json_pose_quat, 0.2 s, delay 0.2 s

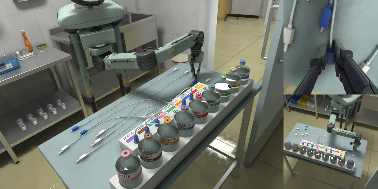R 419 536 27, 1 1 -100, -69 -72 -2, 14. Base. Camera 1464 -99 666, -82 21 -53, 31 94 -12
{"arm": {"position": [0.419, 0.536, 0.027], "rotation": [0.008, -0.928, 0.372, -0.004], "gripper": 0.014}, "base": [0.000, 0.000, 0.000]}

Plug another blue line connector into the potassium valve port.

{"arm": {"position": [0.445, 0.530, 0.086], "rotation": [0.047, -0.946, 0.302, -0.103], "gripper": 0.000}}
